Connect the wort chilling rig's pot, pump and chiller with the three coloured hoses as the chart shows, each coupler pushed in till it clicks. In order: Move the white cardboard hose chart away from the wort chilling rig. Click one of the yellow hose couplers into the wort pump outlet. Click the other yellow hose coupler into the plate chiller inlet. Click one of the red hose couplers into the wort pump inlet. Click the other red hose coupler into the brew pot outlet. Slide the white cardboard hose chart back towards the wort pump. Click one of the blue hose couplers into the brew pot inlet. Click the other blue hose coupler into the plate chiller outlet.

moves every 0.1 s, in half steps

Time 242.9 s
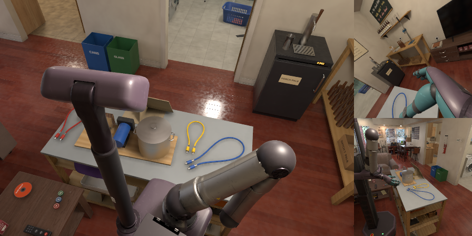C549 R587741369503537593599511493096t515488623i521606624m504606625r487607622l472604602e571637331

R498500498
E493500
E474501
E446503
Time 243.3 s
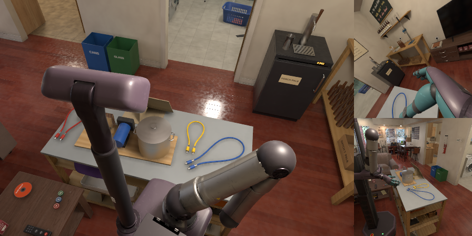C549 R587741369503537593599511493096t515488623i521606624m504606625r487607622l472604602e571637331

R500498500 E416504
E387506
E364507
E348508
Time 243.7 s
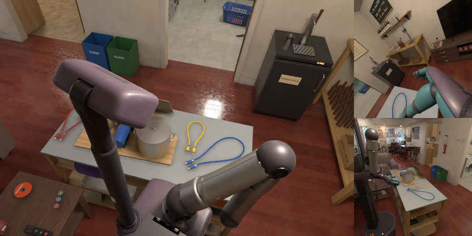C549 R587741369503537593599511493096t515488623i521606624m504606625r487607622l472604602e571637331

E340508
E340508
E347508
R498500499 E363507
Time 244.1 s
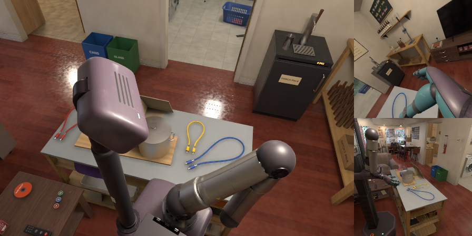C549 R587741369503537593599511493096t515488623i521606624m504606625r487607622l472604602e571637331

E386506
E415504
E448502
hold
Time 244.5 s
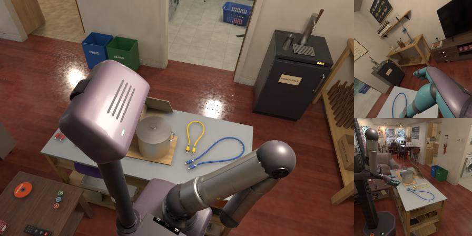C549 R587741369503537593599511493096t515488623i521606624m504606625r487607622l472604602e571637331

hold
hold
hold
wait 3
B500496501
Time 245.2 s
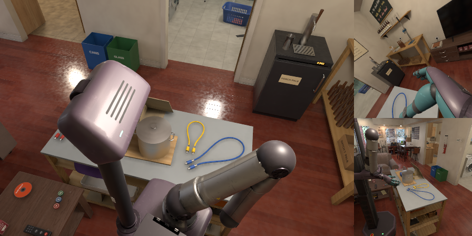C549 R587741369503537593599511493096t515488623i521606624m504606625r487607622l472604602e571637331

B501488505
B502478509
B503469512
B504460516
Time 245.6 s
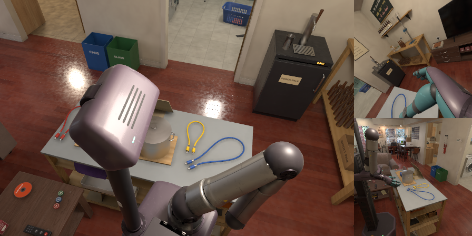C549 R593741368501537593599511495096t515488623i521606624m504606625r487607622l472604602e578637329

B504452519
B505445522
B506440524
B507436525
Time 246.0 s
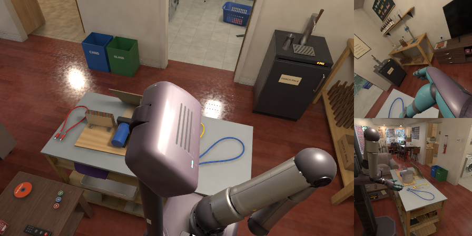C549 R611741364495537593599511501096t515488623i521606624m504606625r487607622l472604602e599637325

B507434526
B507433527
B506433527
B506434526
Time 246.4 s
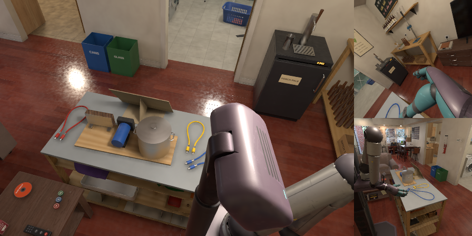C549 R635741362487537592599511510096t515488623i521606624m504606625r487607622l472604602e625637322

B506438525
B506443523
B505448520
B504455517
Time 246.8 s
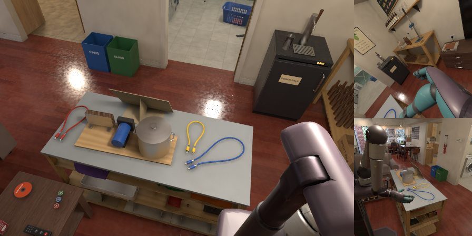C549 R655741361481537591598511516096t515488623i521606624m504606625r487607622l472604602e648637320

B503464515
B502473511
B501482507
B501492503
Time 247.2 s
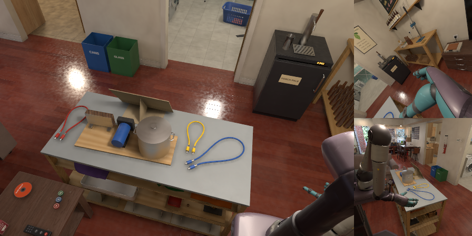C549 R665741362477537590597511520096t515488623i521606624m504606625r487607622l472604602e659637320

B501497504
B500495508
B500490515
B500485522
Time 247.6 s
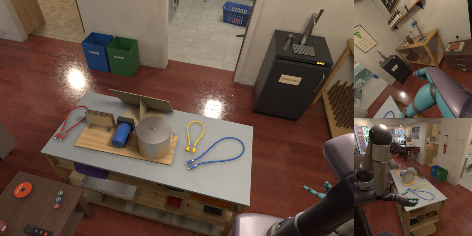C549 R664741363475537590597511522096t515488623i521606624m504606625r487607622l472604602e660637321

B501480529
B501476535
B501472542
B502469548
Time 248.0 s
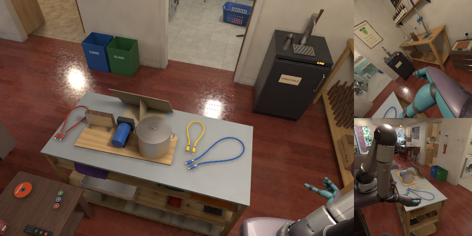C549 R666741368466537587594511532096t515488623i521606624m504606625r487607622l472604602e666637326

B502465553
B503462558
B503458563
B503455568
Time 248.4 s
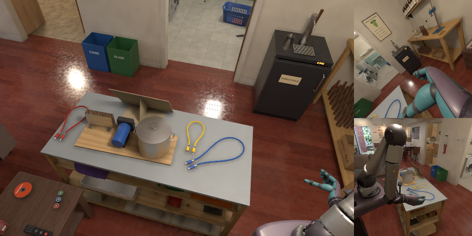C549 R667741376452537579587511548096t515488623i521606624m504606625r487607622l472604602e675637335

B504453572
B504451575
B504449577
B505447580
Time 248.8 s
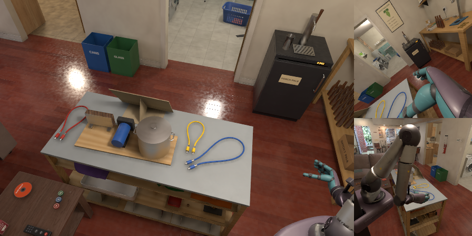C549 R667741386435537566574511566096t515488623i521606624m504606625r487607622l472604602e683637348

B505446582
B505445584
B505445584
B505445584
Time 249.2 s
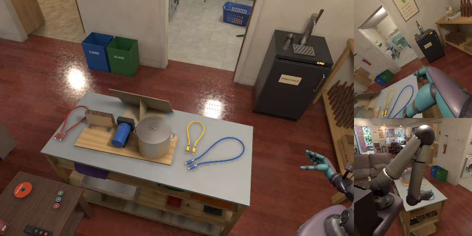C549 R664741398420537548555511583096t515488623i521606624m504606625r487607622l472604602e689637365

B505445583
B505446583
B505447581
B504448579
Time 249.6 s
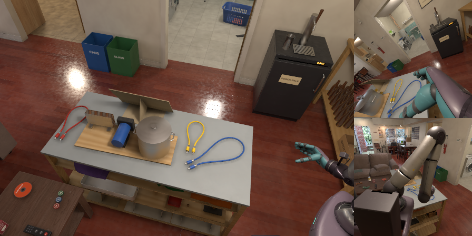C549 R657741408411537526532511594096t515488623i521606624m504606625r487607622l472604602e690637383

B504450576
B504452572
B504455568
B503458565
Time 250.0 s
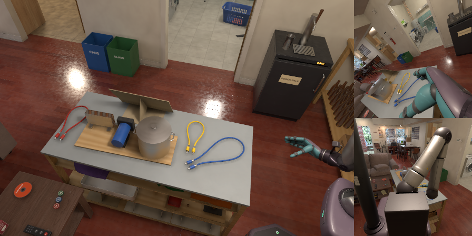C549 R650741416407537506511511599096t515488623i521606624m504606625r487607622l472604602e687637398

B503461560
B502464555
B502468549
B501471543
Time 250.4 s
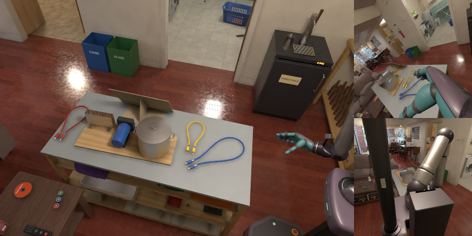C549 R643741420407537490494511599096t515488623i521606624m504606625r487607622l472604602e683637409

B501475537
B501480531
B501485524
B500489517
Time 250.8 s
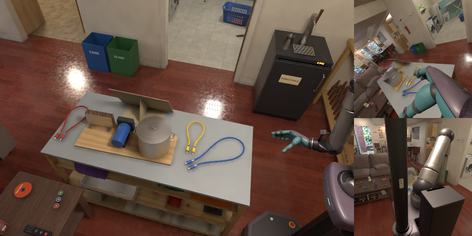C549 R639741423409537481484511598096t515488623i521606624m504606625r487607622l472604602e679637415

B500493511
B500496504
B500495500
B500490500
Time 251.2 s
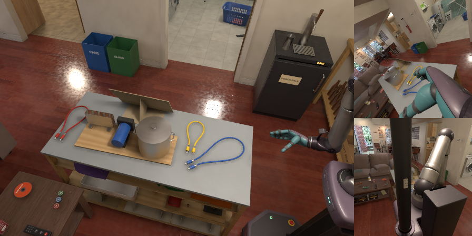C549 R638741423409537480482511598096t515488623i521606624m504606625r487607622l472604602e679637417

B500482500
B500475500
B500468500
B500462500
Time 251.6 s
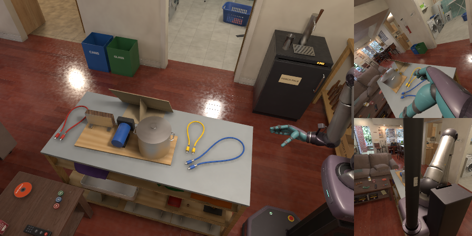C549 R640741433409537480482511598096t515488623i521606624m504606625r487607622l472604602e681637427

B500456500
B500450500
B500445500
B500441500
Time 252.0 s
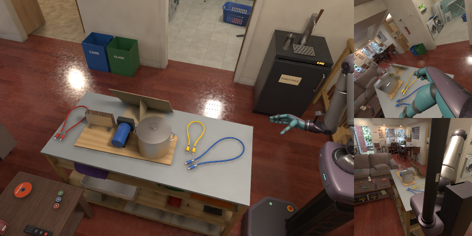C549 R645741453409537480482511598096t515488623i521606624m504606625r487607622l472604602e687637447

B500437500
B500434500
B500432500
B500430500
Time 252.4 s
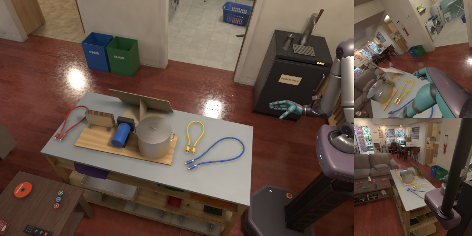C549 R652741481409537480482511598096t515488623i521606624m504606625r487607622l472604602e693637475

B500428500
B500428500
B500429500
B500430500
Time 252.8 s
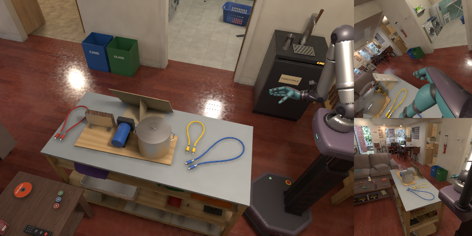C549 R660741512409537480482511598096t515488623i521606624m504606625r487607622l472604602e701637505

B500432500
B500434500
B500437500
B500441500
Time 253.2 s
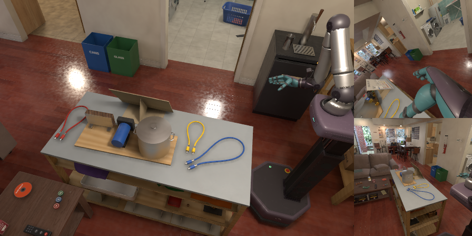C549 R667741540409537480482511598096t515488623i521606624m504606625r487607622l472604602e708637534

B500446500
B500452500
B500457500
B500463500
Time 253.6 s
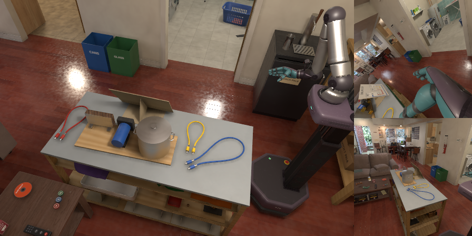C549 R672741561409537480482511598096t515488623i521606624m504606625r487607622l472604602e713637554

B500469500
B500476500
B500483500
B500490500
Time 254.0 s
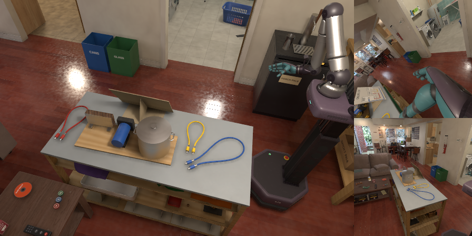C549 R675741572409537480482511598096t515488623i521606624m504606625r487607622l472604602e716637565

hold
hold
hold
E510501
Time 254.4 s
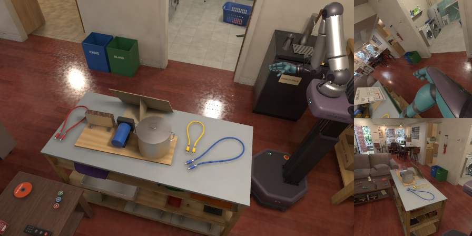C549 R675741572409537480482511598096t515488623i521606624m504606625r487607622l472604602e716637566

E534501
E567501
E600501
E626502
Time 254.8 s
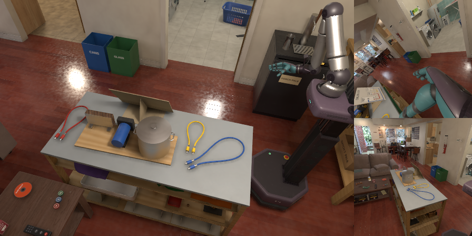C549 R675741573409537480482511598096t515488623i521606624m504606625r487607622l472604602e716637566

E641502
E644502
E633502
E611502
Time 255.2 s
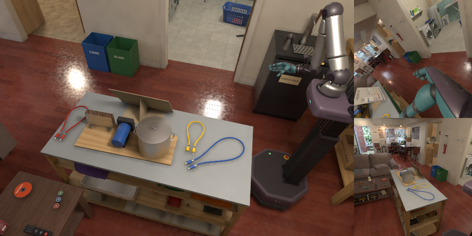C549 R675741573409537480482511598096t515488623i521606624m504606625r487607622l472604602e716637566

E579502
hold
hold
hold
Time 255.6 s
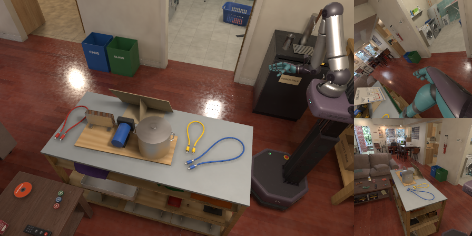C549 R675741573409537480482511598096t515488623i521606624m504606625r487607622l472604602e716637566

hold
hold
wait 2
B500499501
B500496505
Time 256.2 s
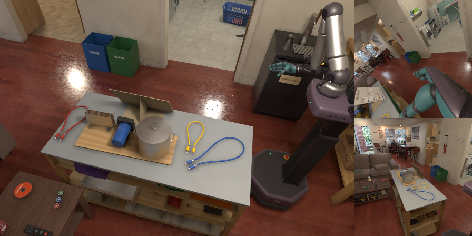C549 R675741573409537479482511598096t515488623i521606624m504606625r487607622l472604602e716637566

B500492511
B501488519
B501483526
B501479532
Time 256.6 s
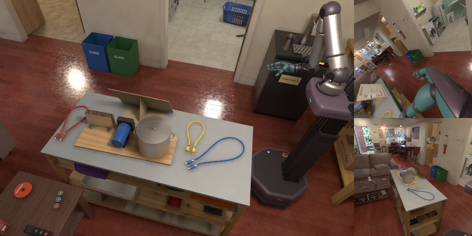C549 R672741574411537474476511596096t515488623i521606624m504606625r487607622l472604602e714637569

B501475538
B502471545
B502467551
B503463556
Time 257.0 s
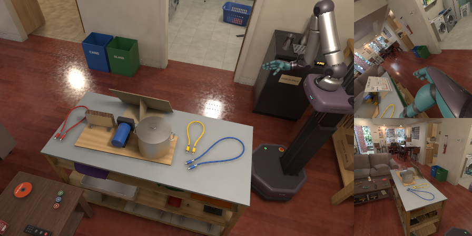C549 R665741575415537461463511592096t515488623i521606624m504606625r487607622l472604602e708637576

B503460560
B504457565
B504455570
B504453574
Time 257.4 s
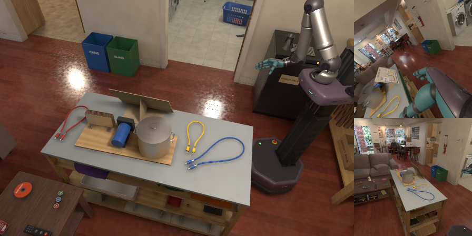C549 R656741576425537445445511583096t515488623i521606624m504606625r487607622l472604602e697637585

B504451576
B505448579
B506447581
B506446583
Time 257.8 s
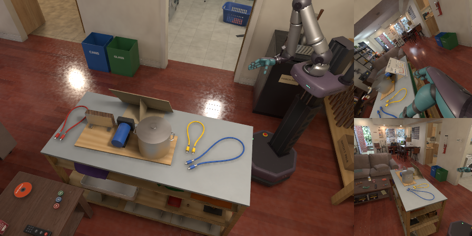C549 R644741574440537429426511567096t515488623i521606624m504606625r487607622l472604602e683637593

B505446584
B505445585
B505445584
B506446583
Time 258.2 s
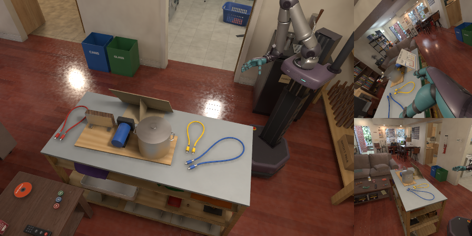C549 R633741569461537416412511546096t515488623i521606624m504606625r487607622l472604602e665637597

B506447582
B505448580
B504450578
B504452575
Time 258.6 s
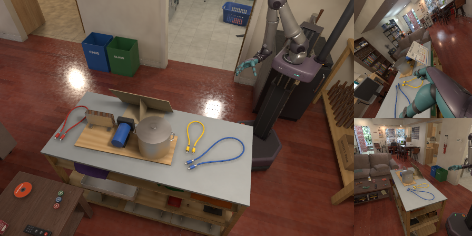C549 R624741561482537409403511523096t515488623i521606624m504606625r487607622l472604602e648637597

B504454571
B504456567
B504459563
B503462558
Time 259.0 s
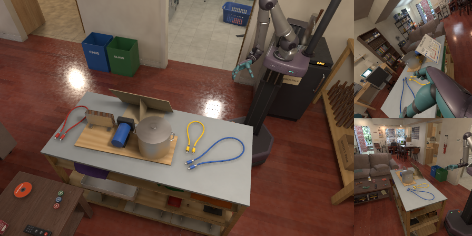C549 R617741554501537407401511504096t515488623i521606624m504606625r487607622l472604602e634637593

B502466552
B502470547
B502474541
B501477535
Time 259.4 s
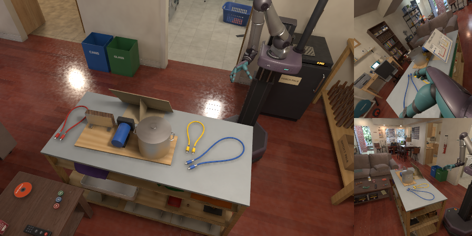C549 R614741548513537408401511490096t515488623i521606624m504606625r487607622l472604602e625637589

B501481528
B501486521
B500491515
B500495508
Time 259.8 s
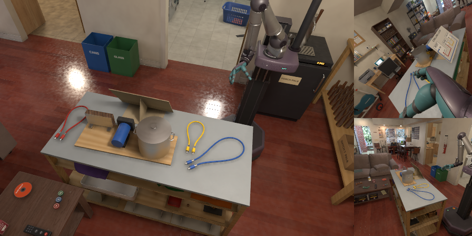C549 R613741545519537409402511484096t515488623i521606624m504606625r487607622l472604602e621637586

B500497502
B501493499
B502485500
B503475500
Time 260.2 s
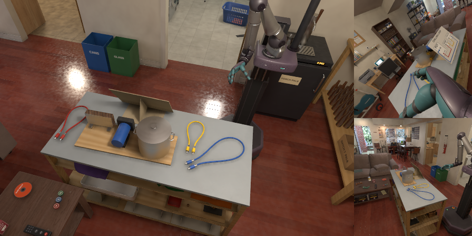C549 R610741545519537409402510484096t515488623i521606624m504606625r487607622l472604602e617637586

B503467500
B504459500
B505453500
B506447500
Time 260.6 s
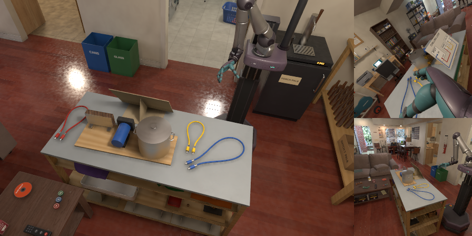C549 R591741549519537409402511484096t515488623i521606624m504606625r487607622l472604602e600637589

B506442500
B506438500
B507435500
B507432500
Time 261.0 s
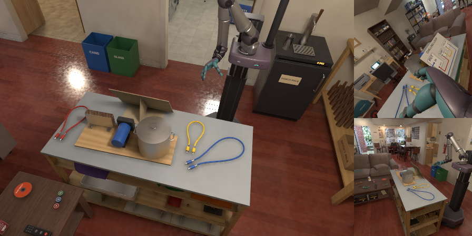C549 R563741553519537409402511484096t515488623i521606624m504606625r487607622l472604602e574637593

B507430500
B507430499
B507431499
B507432500
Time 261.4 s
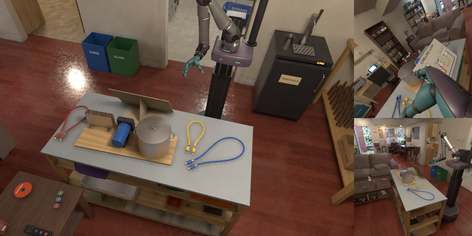C549 R532741558519537409402511484096t515488623i521606624m504606625r487607622l472604602e544637598

B507435500
B507439500
B506443500
B506448500
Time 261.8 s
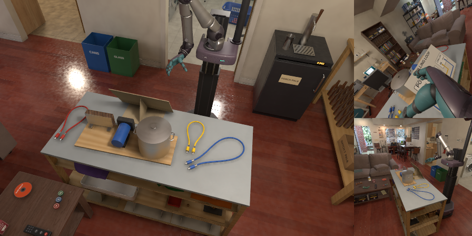C549 R506741562519537409402511484096t515488623i521606624m504606625r487607622l472604602e517637602

B505455500
B504462500
B503470500
B502478500
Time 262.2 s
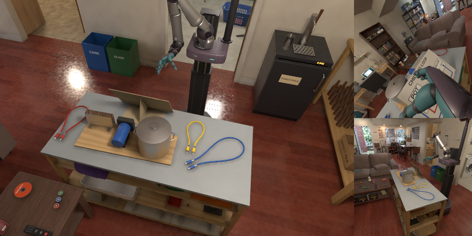C549 R491741564519537409402511484096t515488623i521606624m504606625r487607622l472604602e500637605

B501486500
B501493500
hold
hold
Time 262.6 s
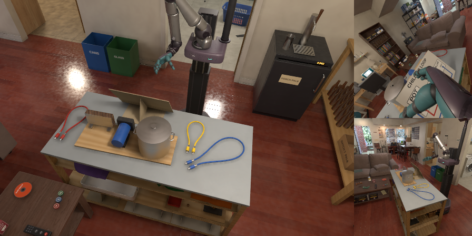C549 R488741565519537409402511484096t515488623i521606624m504606625r487607622l472604602e496637606

hold
hold
hold
Rr500499500
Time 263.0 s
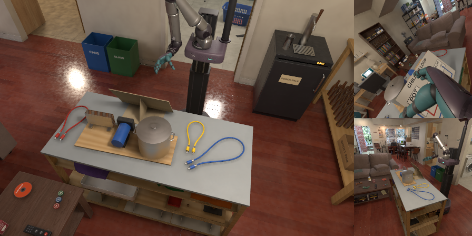C549 R488741565519537409402511484096t515488623i521606624m504606625r487607622l472604602e496637606

Ri501500500m501500500r500482501l500495503
Ri502500500r501452490l503467506
Rm502500500r502437461l507440489
Ri502500500r502455449l507442460
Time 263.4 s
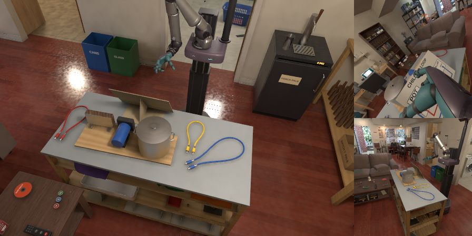C549 R488741565519537409402511484096t515488623i523605624m505606625r489548599l477557602e496637606

Rr501481460l502469454
Rr501498480l501494468
Rl501500491
R500500500t500504501i500494501m500495500r501500495l501500496
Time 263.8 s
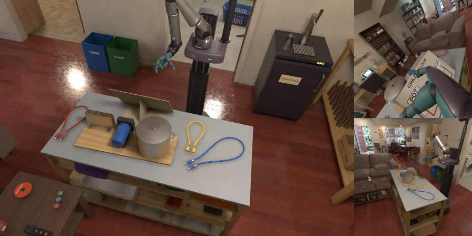C549 R488741565519537409402511484096t515488623i524605624m506606625r490540568l479538562e496637606

R491502493506492504500t500512501i500485501m500488500r500500497
R481504484512484508500t500511501i500486501m500488500
R468506474519474514500t500513500i500489500m500488500
R460510467524470516500t500512500i500489500m500488500
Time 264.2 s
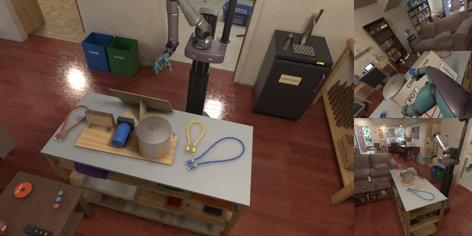C549 R485743562526544414403507475073t515502624i524589626m506592625r490540566l479539560e498635605

R454512463527466517500t500513500i500489500m500488500
R452512461527466519500t500513500i500489500m500488500
R451510460527464519500t500512500i500490500m500488500
R453510459527464519500t500509500i500495500m500495500
